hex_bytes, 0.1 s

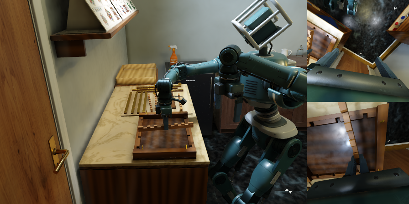R 34 591 1077, 0 100 1, 8 1 -100, 11. L 247 408 836, 1 100 0, 32 0 -95, 110. Base. Camera 708, -2 39 92, 100 4 0

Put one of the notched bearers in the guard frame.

7D78898438097F8856FF8800800800800800800000800800800
